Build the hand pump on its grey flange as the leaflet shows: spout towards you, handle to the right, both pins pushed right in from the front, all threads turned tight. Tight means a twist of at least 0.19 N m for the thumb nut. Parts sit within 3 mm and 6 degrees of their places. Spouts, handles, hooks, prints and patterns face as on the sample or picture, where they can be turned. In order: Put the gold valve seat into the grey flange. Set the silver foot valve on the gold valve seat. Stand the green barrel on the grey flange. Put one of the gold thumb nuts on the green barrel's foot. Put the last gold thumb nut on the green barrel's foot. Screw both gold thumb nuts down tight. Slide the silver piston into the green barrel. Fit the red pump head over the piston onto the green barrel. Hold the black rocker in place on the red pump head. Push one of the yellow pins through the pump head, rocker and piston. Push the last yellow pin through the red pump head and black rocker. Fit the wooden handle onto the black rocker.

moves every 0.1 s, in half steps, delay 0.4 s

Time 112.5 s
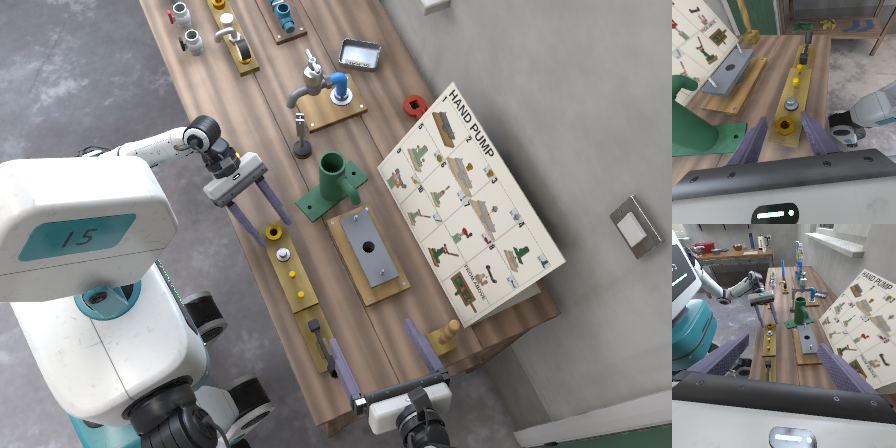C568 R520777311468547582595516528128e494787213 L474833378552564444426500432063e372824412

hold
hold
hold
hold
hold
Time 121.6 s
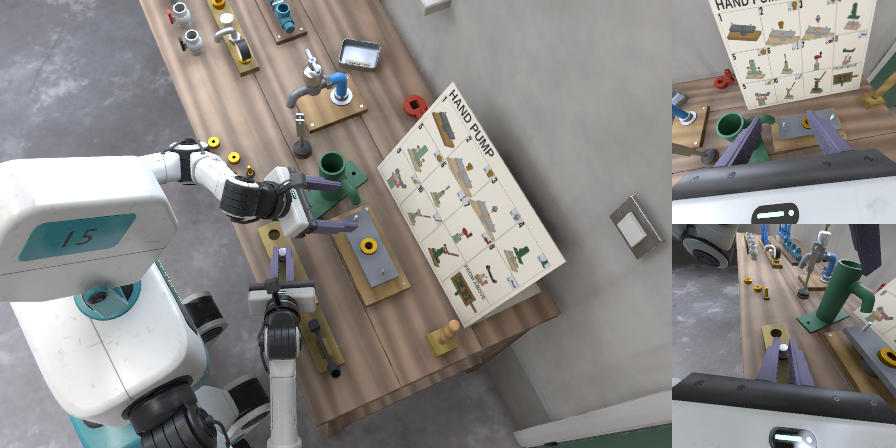C568 R478832369496553585600500505016e479825242 L511802383568569527540496408085e433804411

R577460502 L489486528496462505500e519386518
R592470502 L491488527496462505500e515402506
R595472503e524480499 L491488527495462504500e514416495
R596472504e539472508 L492490529495464504500e511430492
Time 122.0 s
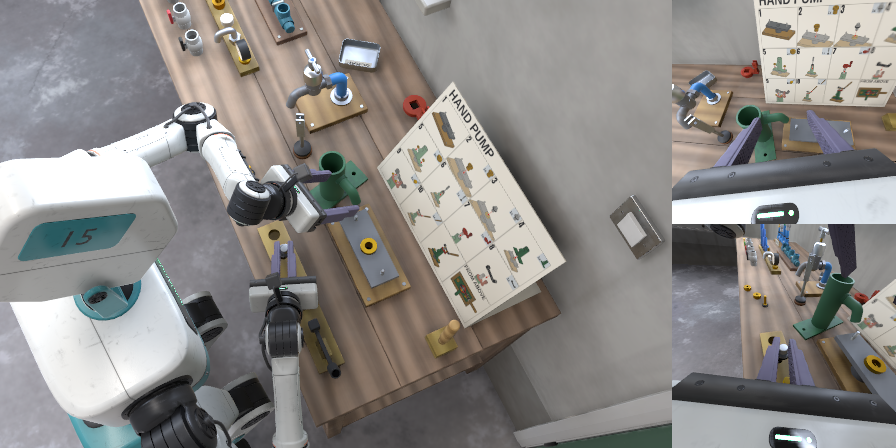C568 R481821369496553585600500505016e486822246 L509798389557571542563497422085e439777422

R595474503e546468510 L493492528496464505500e510440487
R592476502 L495494529498464504500e511448482
R585480503 L493496530498462504500e508458484
R564496501 L493510533497466502500e506472488
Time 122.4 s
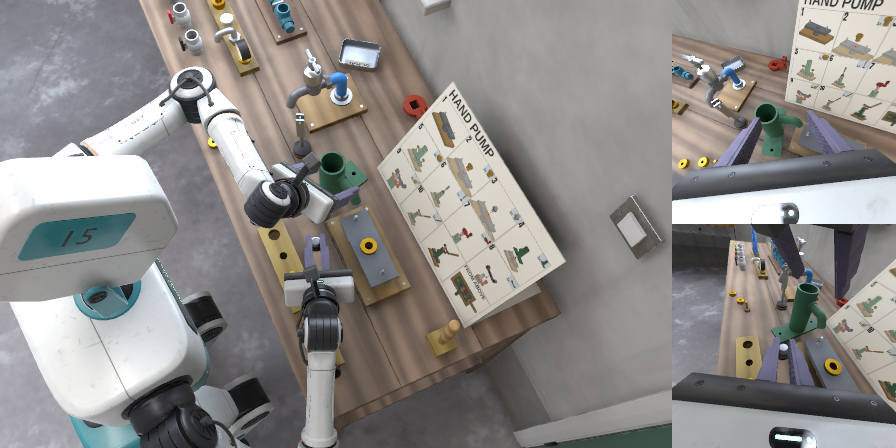C568 R501814369495552585600500506016e495815248 L506796396540573555583497444085e442758422

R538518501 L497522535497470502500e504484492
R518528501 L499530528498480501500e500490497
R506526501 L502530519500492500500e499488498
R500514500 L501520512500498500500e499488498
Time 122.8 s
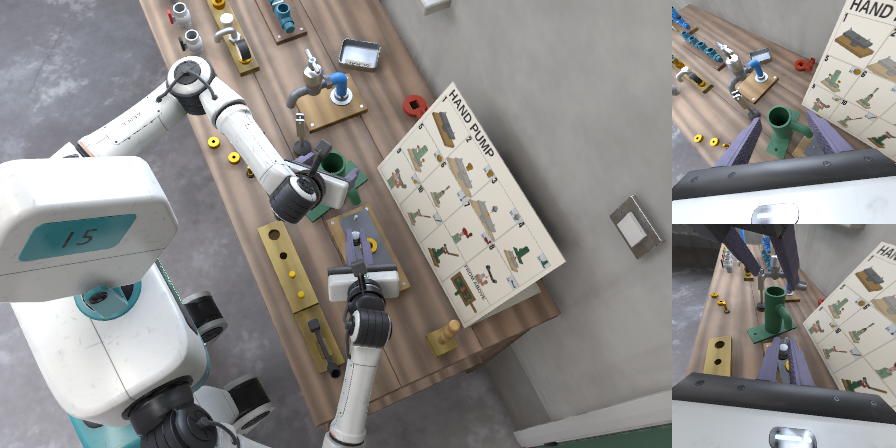C568 R521810370495553585600500506016e502810251 L505795402521576562595499469085e443748418

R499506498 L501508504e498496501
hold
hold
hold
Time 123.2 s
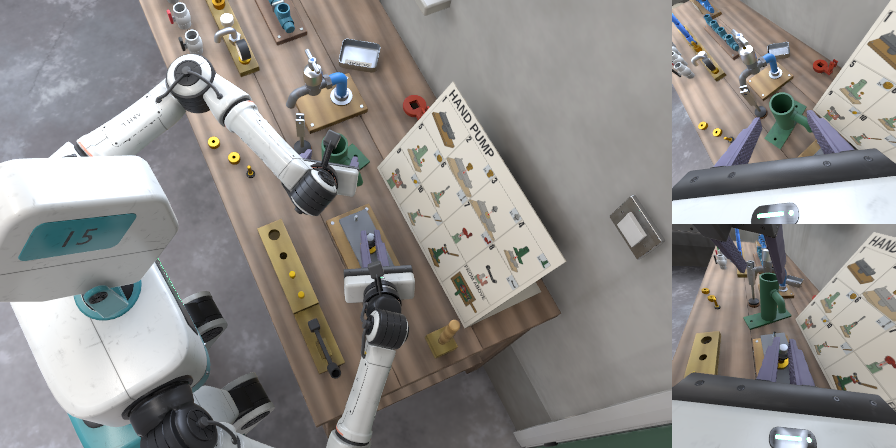C568 R524815370496552585600500505016e500811250 L505801408512576564598500482085e443746418

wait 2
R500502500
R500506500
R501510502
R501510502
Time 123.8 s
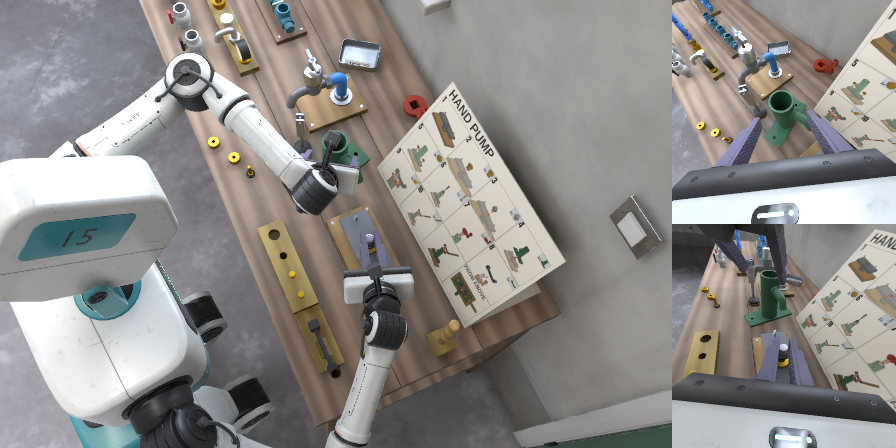C568 R524815370496553585600500505016e500811250 L505802408512576563598500481085e443746418

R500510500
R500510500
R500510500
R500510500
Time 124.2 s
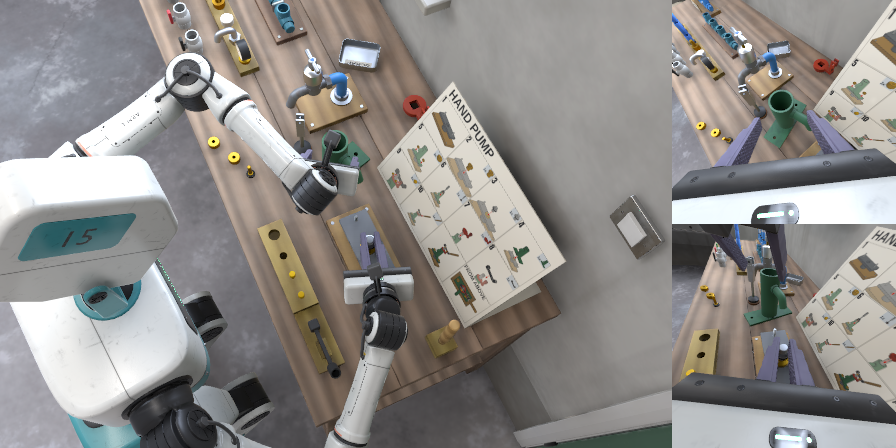C568 R524817370496553585600500505016e500812250 L505802408512576563598500481085e443746418

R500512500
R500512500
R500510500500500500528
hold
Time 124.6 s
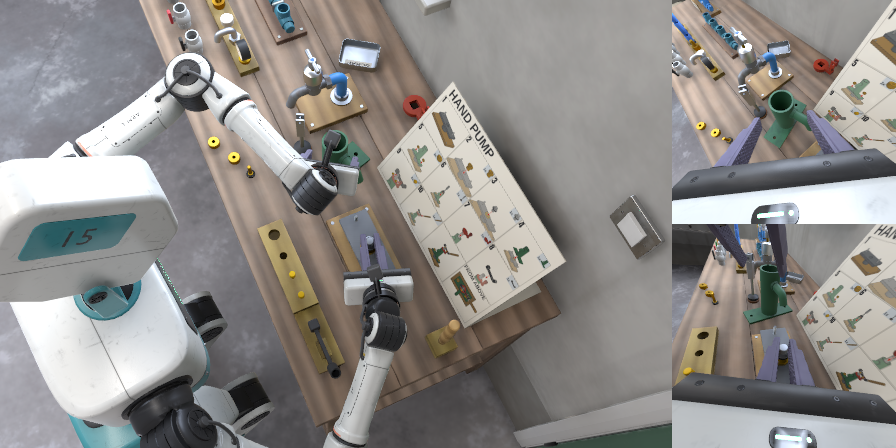C568 R524819370496552585600500505016e499812249 L505802408512576563598500481085e443746418

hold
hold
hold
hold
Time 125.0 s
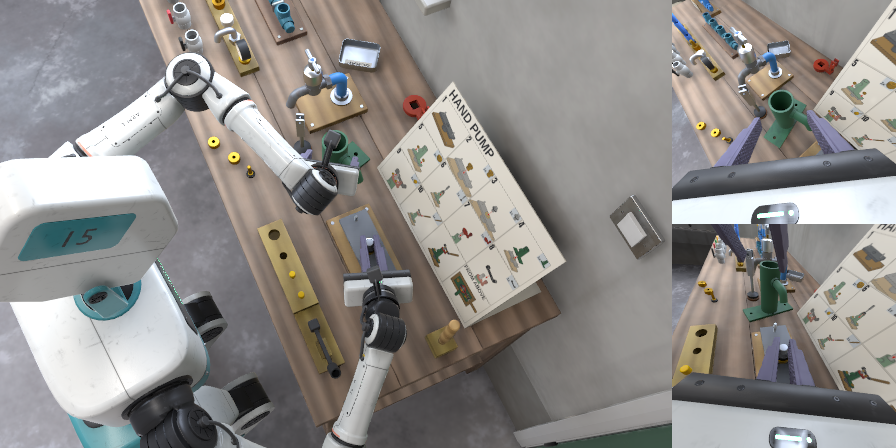C568 R524821370496552585600500505026e498813249 L505802408512576563598500481085e443746418

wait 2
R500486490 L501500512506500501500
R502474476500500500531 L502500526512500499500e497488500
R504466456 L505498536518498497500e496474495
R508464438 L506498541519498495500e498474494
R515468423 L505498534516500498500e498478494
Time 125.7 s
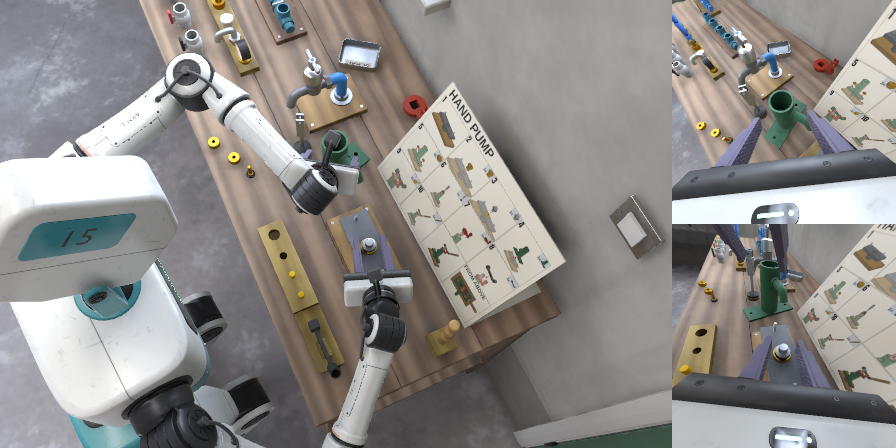C568 R524821370496553585600500505044e498813248 L505802408512576564598500481085e443746418

R517478414 L503500523512500499500e499486496
R516484419 L501500512e500494497
R515486433 Le499494498
R512490453
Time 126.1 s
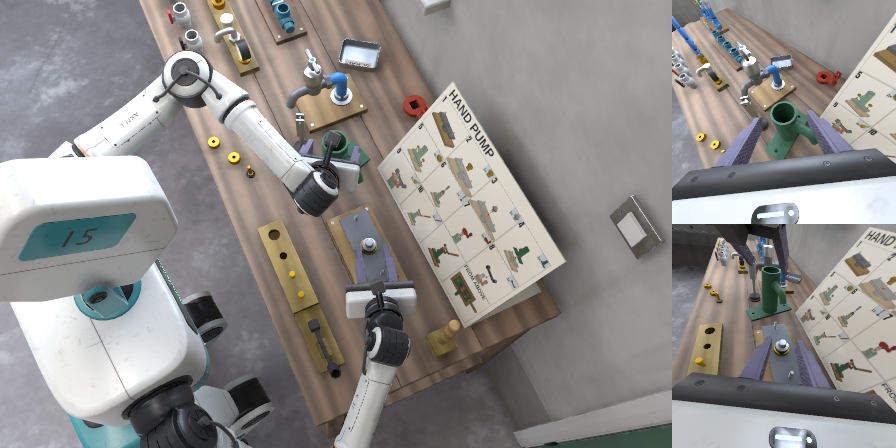C568 R526813359496552585600499505063e498808238 L506801416513567573598500482085e443741417

R507494470
R503498485
hold
hold
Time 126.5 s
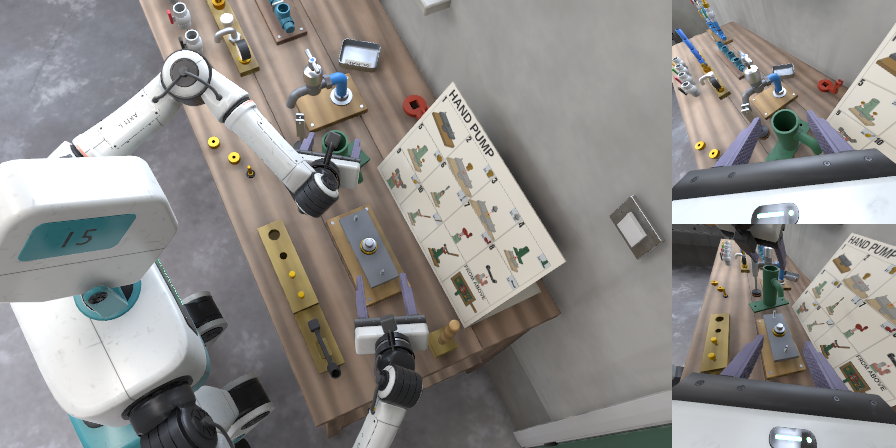C568 R529810343496552585600500505075e495803226 L506801419513564575598500482085e443740416

hold
L499512506
L501522512e498498501
L504528515e500494497
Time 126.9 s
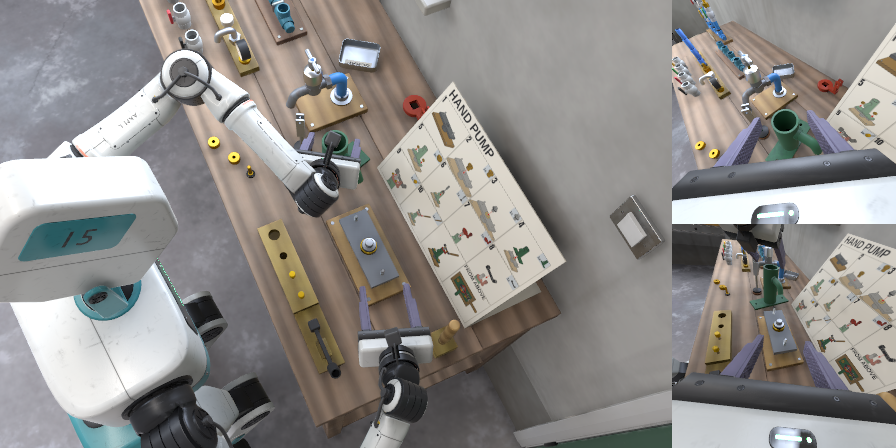C568 R530809340496553585600500505075e494802224 L506801419513564575598500482085e443740416

L504530512
R500500500 L503532513
L502532516
L503528513
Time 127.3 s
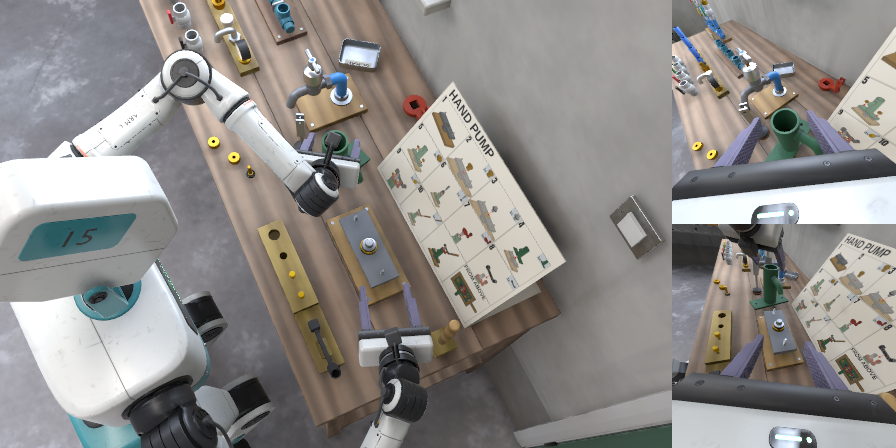C568 R530809340496553585600500505075e494802224 L507805421513564575598500482085e443740416

L502522509
L501510504
hold
hold
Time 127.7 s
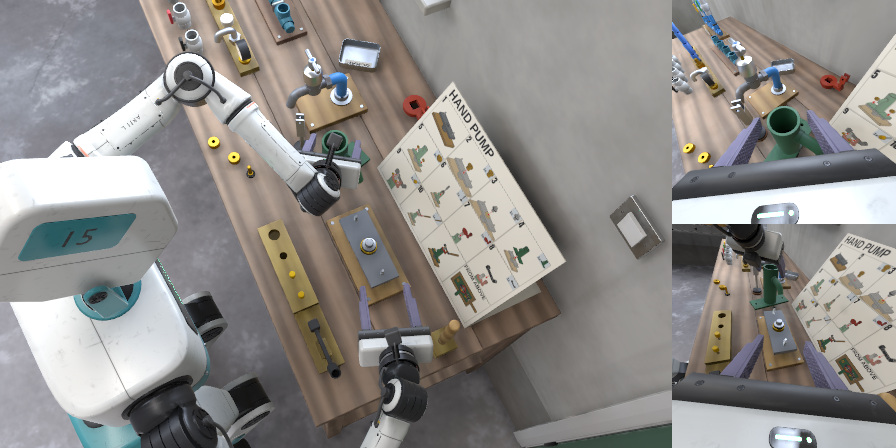C568 R530809340496553585600500505075e494802224 L507812424513564575598501482085e443743417

L500500500499502498461
hold
L500500500500500500500
hold
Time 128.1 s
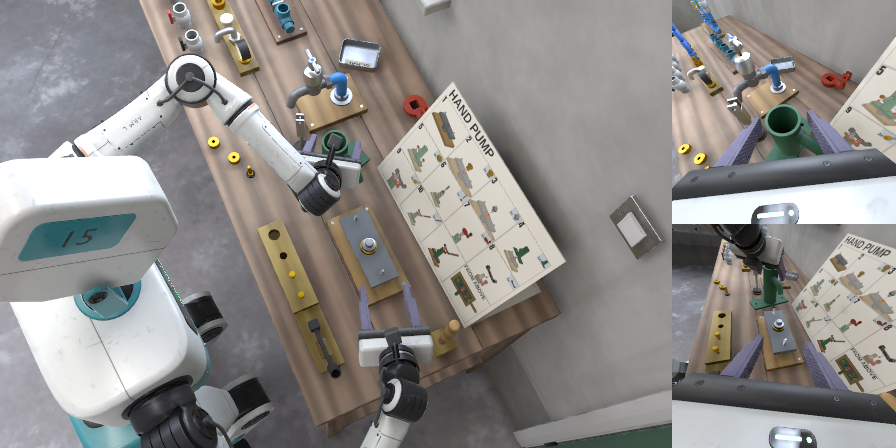C568 R530809340496553585600500505075e494802224 L507814424513564575598500482085e443744417

L500500500
hold
hold
hold
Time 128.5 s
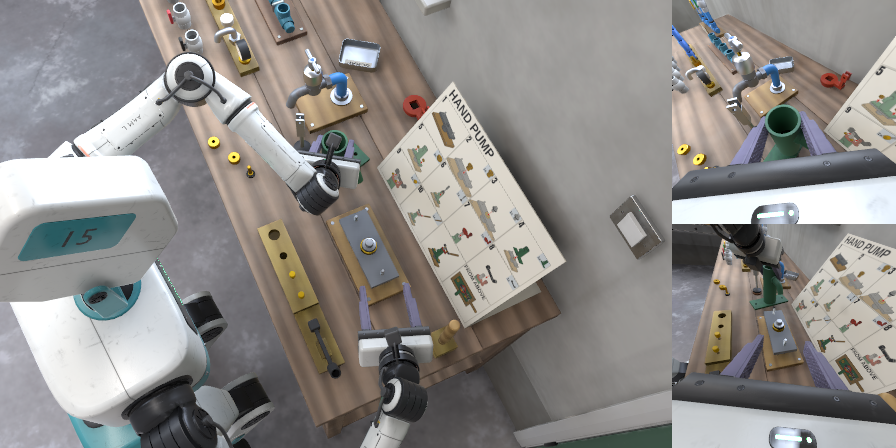C568 R530809340496553585600500505075e494802224 L507813424514565575598500482056e443744417

R484502512497500500481 L499480498500502500500
R465504527497498500500 L499462498500506500500
R443506541494498499500 L498454497502518499500
R426510551494496499500 L494462489502528499500
R415514557494496499500 L496470485500534500500e462466526
R411518555494496499500 L501474482500536500500
